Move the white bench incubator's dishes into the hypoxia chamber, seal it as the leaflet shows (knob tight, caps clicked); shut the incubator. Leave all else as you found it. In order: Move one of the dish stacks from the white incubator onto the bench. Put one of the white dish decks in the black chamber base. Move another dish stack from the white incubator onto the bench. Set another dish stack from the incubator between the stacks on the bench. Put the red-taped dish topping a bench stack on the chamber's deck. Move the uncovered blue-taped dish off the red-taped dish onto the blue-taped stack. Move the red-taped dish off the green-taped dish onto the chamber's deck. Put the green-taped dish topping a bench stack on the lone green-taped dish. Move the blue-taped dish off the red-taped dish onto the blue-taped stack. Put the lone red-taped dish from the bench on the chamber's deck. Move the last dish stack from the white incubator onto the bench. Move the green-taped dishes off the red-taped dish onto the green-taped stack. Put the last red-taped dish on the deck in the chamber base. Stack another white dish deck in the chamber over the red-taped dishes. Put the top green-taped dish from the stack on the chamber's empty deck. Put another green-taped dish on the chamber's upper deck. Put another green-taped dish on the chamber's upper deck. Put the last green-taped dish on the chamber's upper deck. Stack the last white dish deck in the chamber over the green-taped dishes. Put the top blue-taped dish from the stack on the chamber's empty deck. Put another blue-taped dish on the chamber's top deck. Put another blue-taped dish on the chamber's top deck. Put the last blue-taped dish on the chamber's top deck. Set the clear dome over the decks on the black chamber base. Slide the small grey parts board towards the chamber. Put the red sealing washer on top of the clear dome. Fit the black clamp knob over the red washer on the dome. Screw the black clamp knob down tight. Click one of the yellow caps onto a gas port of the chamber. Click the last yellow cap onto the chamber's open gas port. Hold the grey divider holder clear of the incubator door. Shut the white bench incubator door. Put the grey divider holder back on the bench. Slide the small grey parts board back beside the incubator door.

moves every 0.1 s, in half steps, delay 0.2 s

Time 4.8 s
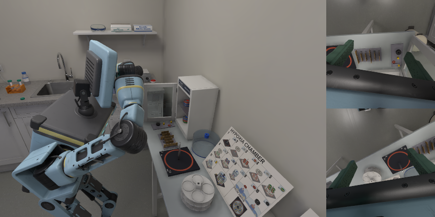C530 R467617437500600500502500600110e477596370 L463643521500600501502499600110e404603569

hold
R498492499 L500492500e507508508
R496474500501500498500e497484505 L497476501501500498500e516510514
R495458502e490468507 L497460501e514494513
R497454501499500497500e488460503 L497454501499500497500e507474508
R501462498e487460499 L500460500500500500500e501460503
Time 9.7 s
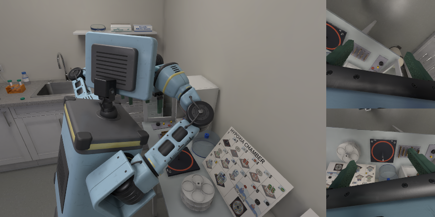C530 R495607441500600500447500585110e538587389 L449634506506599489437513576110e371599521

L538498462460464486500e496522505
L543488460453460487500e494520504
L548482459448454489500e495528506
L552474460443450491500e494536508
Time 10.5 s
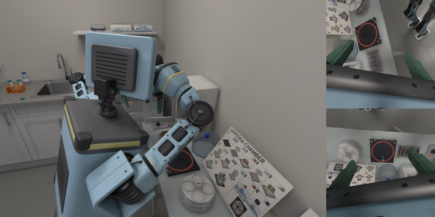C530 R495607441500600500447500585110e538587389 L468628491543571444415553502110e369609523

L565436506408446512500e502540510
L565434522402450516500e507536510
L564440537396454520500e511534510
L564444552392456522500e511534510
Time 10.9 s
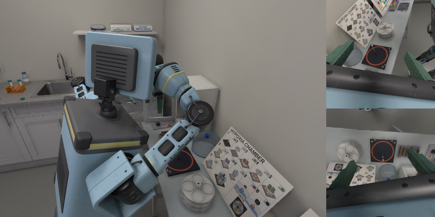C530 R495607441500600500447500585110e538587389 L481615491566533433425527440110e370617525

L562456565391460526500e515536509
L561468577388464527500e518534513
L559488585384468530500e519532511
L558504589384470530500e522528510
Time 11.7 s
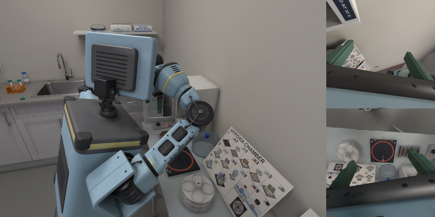C530 R495607441500600500447500585110e538587389 L506607522596482479478404480110e379630530

L538586560400476528500e529518509
L531590548408476527500e527512508
L525596536413476525500e525514507
L519596525419476526500e525510507
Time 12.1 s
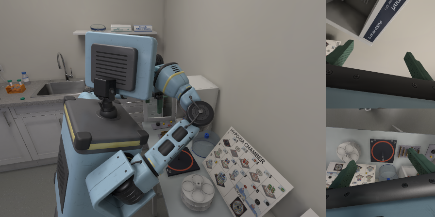C530 R495607441500600500447500585110e538587389 L515627537600500510495419558110e385635532

L513596515428476526500e523508507
L506590507435476525500e522504506
L502582501442476524500e522506506
L499574497450478521500e520506505
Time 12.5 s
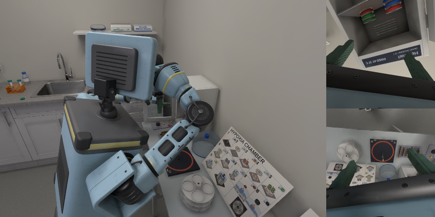C530 R495607441500600500447500585110e538587389 L518647541594526521491461592110e390637533

L495566496458482518500e516504503
L494554495466484517500e514500502
L493546492473486516500e514500502
L494534493481488513500e510500502
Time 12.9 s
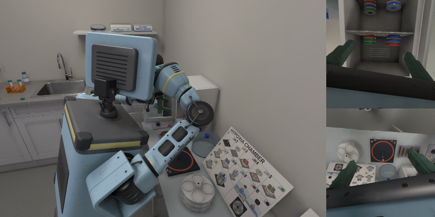C530 R495607441500600500447500585110e538587389 L517660540587544523481488597110e394637534

L495524496487492509500
L497512496491496505500
L498506499
L500502500
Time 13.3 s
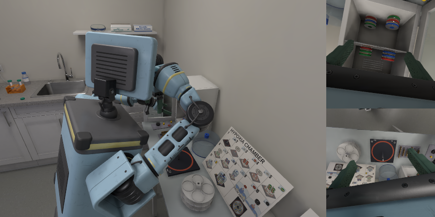C530 R495607441500600500447500585110e538587389 L516667539581554522473500596110e395638534

hold
hold
R513516491498504504496e514500480 L507518508500498500496
R528534478497510507488e528502458 L518538517500496500488
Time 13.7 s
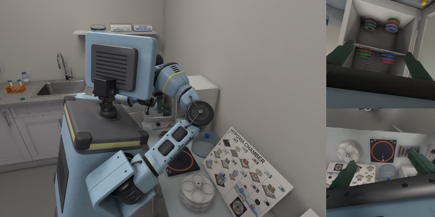C530 R495607441500600500447500585110e538587389 L516668539581554523473500596110e395638534

R545552466494516513500e542506434 L531562528500496500500
R555562457491520514492e544502415 L536576537500496500491
R561568454492520516500e542504405 L539586540500496500500
R561572454493520519491e543524414 L540588541500494500491
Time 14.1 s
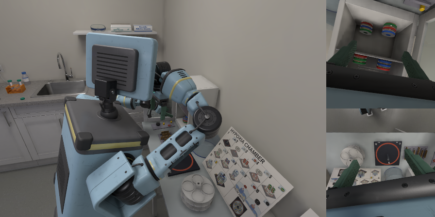C530 R503617435493600496456500590090e546588376 L521680545580555524471500596089e401644534

R561574454493522519500 L544588543500494500500
R561572454494522517492 L548576543501494498500
R562576452493522519500 L554560536
R561572454494522517492 L561530531
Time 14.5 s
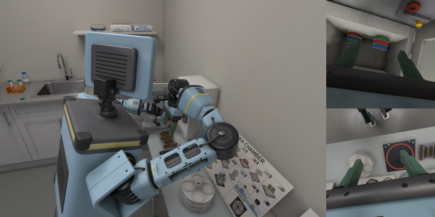C530 R518635423477597494473500596073e556597358 L532700554579555527467500594080e412653532

R560570453496520518500 L557510525
R560572453496520518492e512556424 L542506515
R561572454499522517500e504550425 L523500508
R561572456499522517492e500550429
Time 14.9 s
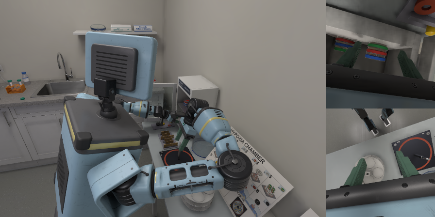C530 R531651413462593495488500599057e560611342 L543702559579554528467500594080e425655530

R559572455498520519500
R561570456500520518489
R558570457501520516500
R554566459501520516500
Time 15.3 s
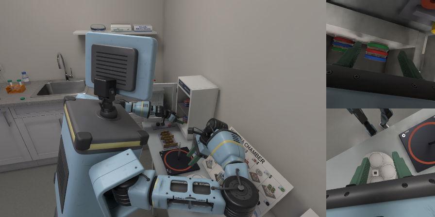C530 R543665404451587501502500600038e559622328 L543702559579554528467500594080e426655530

R541548469501514512500
R527532480501510507500
R513516491
R506508496499502502500
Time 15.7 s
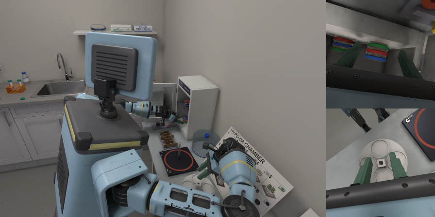C530 R552676397444582508513500599038e557629320 L543702559579554528467500594080e426655530

hold
hold
hold
R496514498 L514504502
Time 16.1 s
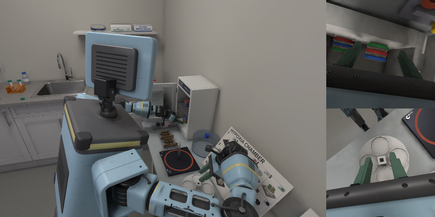C530 R552677396443582508514500599038e557629320 L543702559579554528467500594080e426655530

R495530497 L529508505e534496494
R494544495 L539508507
R495546496e497510496 L541504512
R495546497e498510499 L539504512
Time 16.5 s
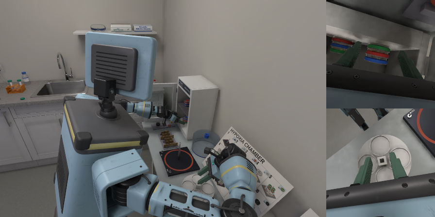C530 R551682396443582508514500599038e557631320 L548704560579554528467500594080e432655529

R497540501 L536502513
R498534499 L526504510
R500520500 L519498507
R500508500
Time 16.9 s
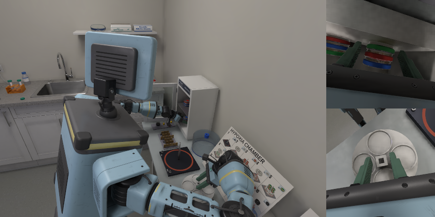C530 R551692395443582508514500599038e557634320 L556705563579555528467500594080e441653526

hold
hold
R500500500500500500476 L499502502500500500474
hold
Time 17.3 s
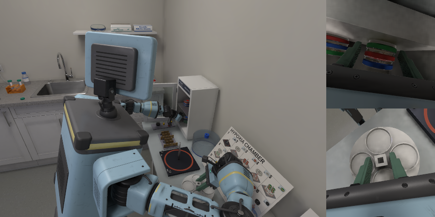C530 R551692396443582508514500599038e557634320 L556704563579554528467500594079e443653525

L500500500
hold
hold
L500498500500498500495
R500500500500500500490
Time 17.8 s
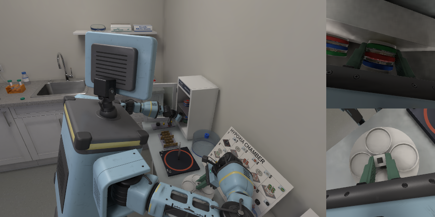C530 R551692396443582508514500599022e557634320 L556705563579555528467500594058e443653525

L500500500500500500500
hold
hold
hold
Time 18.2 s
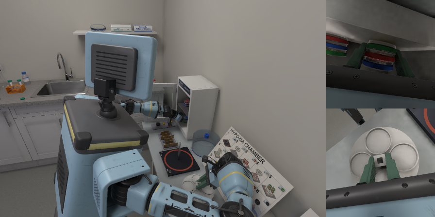C530 R551692396443582508514500599021e557634320 L556704563579555528466500594058e443653525

R500480500500508500500 L495494497
R496460503500518500500 L486488493
R479452521500526500500 L466490488
R460458543500530500500 L449496482
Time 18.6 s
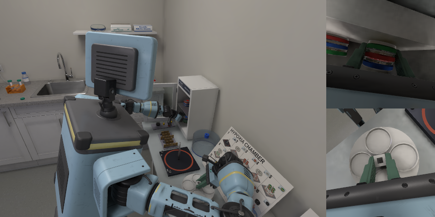C530 R550687396444582513523500597021e556633318 L554703562579555528466500594058e441653526

R448464559500534500500 L435502478
R442468568500536500500e506484511 L430500476
R439468569500536500500e509482519 L426500474
R437468568501536503500e510484527 L425498471
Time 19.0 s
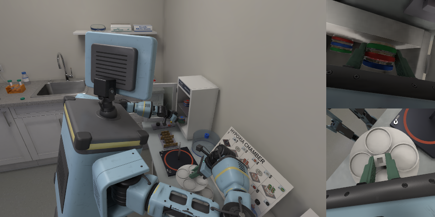C530 R539680409450582526547500588021e557630318 L540703557579554529466500594058e425655530

R436470570501536503500 L427494463500502500500
R436470570500538500500 L430486452500504500500
R440470567500536500500 L443484433500506500500e438484504
R444472562500534500500 L453488416500508500500
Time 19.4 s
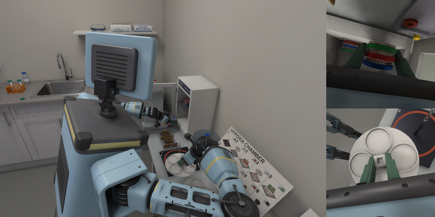C530 R525673425459582539569500572021e559626326 L525700548579554528468500595058e408655531

R457480548500526500500 L459496408499508502500
R469486532502518501500 L459500408499508502500
R486492516501510503500 L461500409500508500500
R495496506 L460502406500508500500
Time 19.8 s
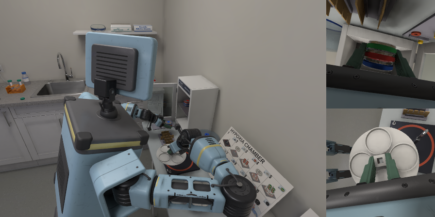C530 R517669434466582546580500560021e561622336 L517699531580555524472500596058e399653531

R499498502500502500500 L459502408500508500500
L459502408498508499500
L459502408498508499500e486506493
L460504411500508500500
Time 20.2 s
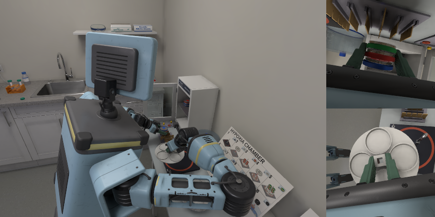C530 R517669435466582547581500558021e561622337 L508699511582554519478500598058e393655529

L461512413502508501500
L464524417499508502500
R500500500 L474538442500508500500
L488552470
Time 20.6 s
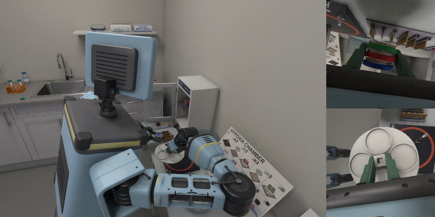C530 R517669434466582547581500558021e561622337 L500701492583555514484500599058e391660527

L494550489
L498536495
L500516500
hold
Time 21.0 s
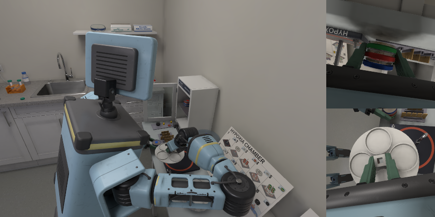C530 R517669435466582547581500558021e561622337 L498711488583554512486500599058e390665523

L500500500
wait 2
L500502500
L500506500
L500508500
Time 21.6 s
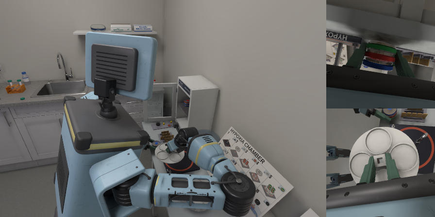C530 R517669435466582547581500558021e561622337 L498712488583554512486500599058e390666523

L500508500
L500508500
L499510502
L499510502
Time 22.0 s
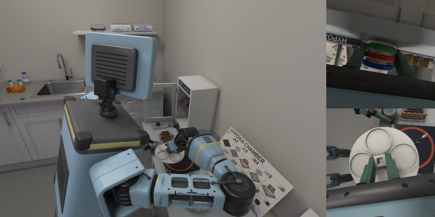C530 R517669435466582547581500558021e561622337 L498714488583554512486500599058e390667523

L499500502
hold
L500500500
hold
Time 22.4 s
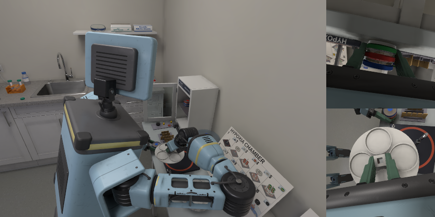C530 R517669435466582547581500558021e561622337 L498714488583554512486500599058e390667523

hold
hold
R514500518500506500500 L499500502500500500518
R529500538500514500500 L497496501
R543502560500524500500 L489480499
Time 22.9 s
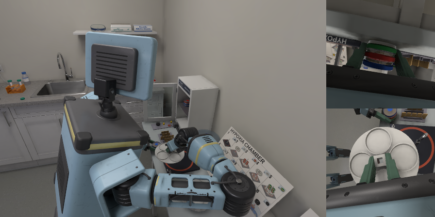C530 R519669437468582548583500556021e561622337 L498713488583554512486500599066e390667523

R553502576500530500500 L483462499
R557500580500530500500 L499448502498498499500
R555500576500530500500e499490555 L525444507498496499500
R543500558501524498500e497490543 L566458515499496497500
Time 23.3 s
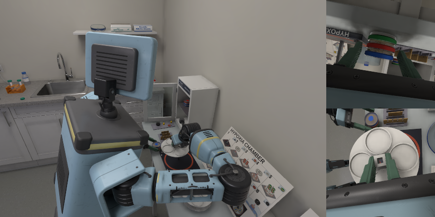C530 R530669452478582553593501538021e561622348 L497705488583554513484500599076e389663524

R529500538501516498500e498494528 L595478523501496498500
R516500518e499498513 L610488525501496498500
R507498508e499498502 L611488523501496498504
R501498503502502501500 L608488524
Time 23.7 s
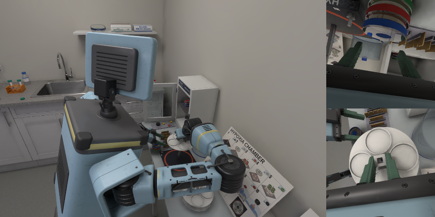C530 R535669460484582555596500528021e561620355 L514700493583553515482500598076e404668525

L606488528499496497500
R500500500500500500500 L599488542499496497500e578498495
L585486560501496498500e561484502
L551486584501494498500e524474511
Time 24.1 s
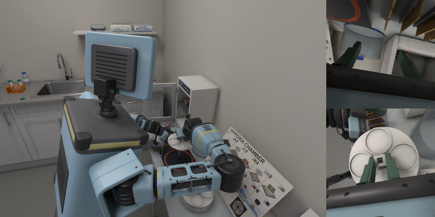C530 R535669460484582555596500528021e561620355 L537698499584552517479501598080e422670523

R498500499 L514488602501494498500
L481490611501496498500
L470492607499496497500
L490498592499496497500
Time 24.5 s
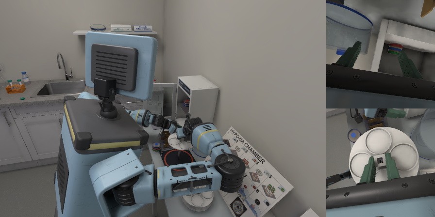C530 R535669460484582555596500528021e561620355 L541695523583551521475500597080e422664526

L520508576
L548516544
L563520521
L570522506e570508482
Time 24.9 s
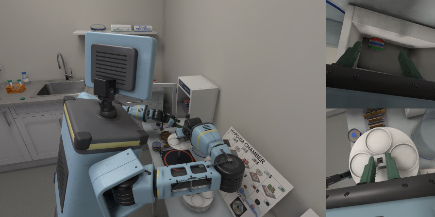C530 R535669460484582555596500528021e561620355 L547697536584550522474501597080e423661528

L566522505e569504480
L556518504e559504479
L540512503501498498500e543502483
L522508501e525502490
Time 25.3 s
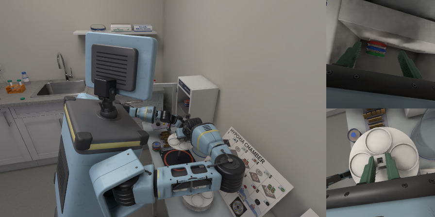C530 R535669460484582555596500528021e561620355 L560702538584550522474501597080e437662524

L511502501e511502494
hold
hold
hold
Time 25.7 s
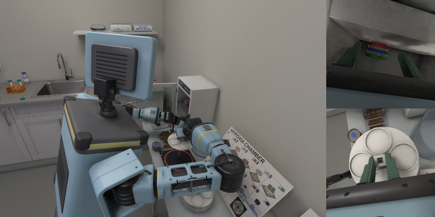C530 R535669460484582555596500528021e561620355 L562702538584550523473501596080e441662522

hold
R496506500 L514504502
R492514498500498500500 L531508506
R494520499 L540508508
R498522499 L544506510
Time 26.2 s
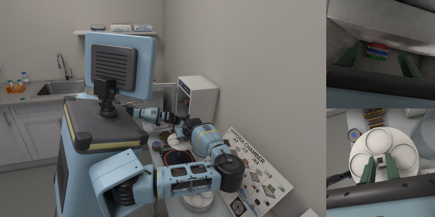C530 R534671460484582555596500528021e561621355 L565703538584550523474501596080e444662521

R500530500 L546506511
R500538500 L543504511
R500544500 L532502508
R500548500 L519500507500500500473
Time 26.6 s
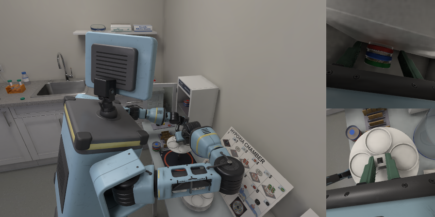C530 R534677460483582555596500529021e561625355 L575705541584550522474501596080e455659516

R500550500 L509500504
R500548500e498520504
R500548500e498518504
R500548500e498522504
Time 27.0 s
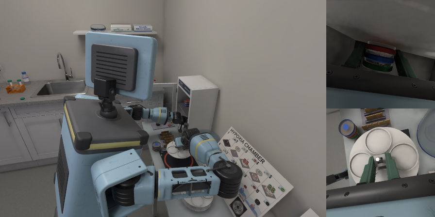C530 R534688460483582555596500529021e561630356 L577705542584550522474501596058e459657514

R501550498e498526504
R500550500
R500548500
R500546500
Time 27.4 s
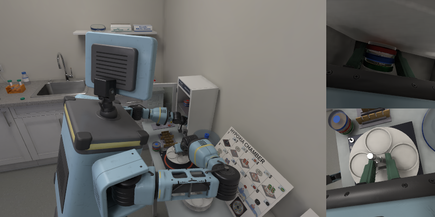C530 R534700460483582555596500529021e560635357 L577705542584550522474501596058e459658514

R500536500
R500524500
R500510500
hold
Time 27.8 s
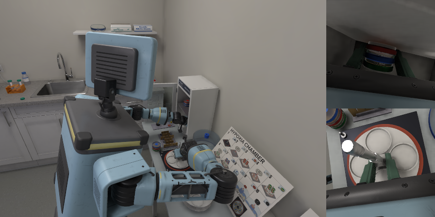C530 R534707460483582555596500529021e559640358 L577705542584550522474501596058e459657514

hold
R500500500500500500516 L493494497
R501498498 L483488494
R505484489500504500500 L462490491
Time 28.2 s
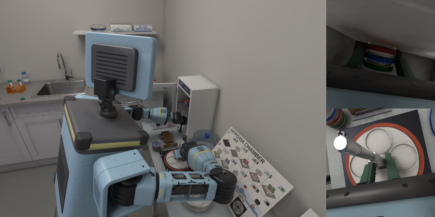C530 R534707460483582555596500529022e559640358 L577704541584550522474501596058e458658514

R507468477500508500500 L442494488
R511452463500510500500 L429490487500500500500
R515444450500514500500e509462443 L424484484e419506537
R522454431500516500500e504466425 L421480485
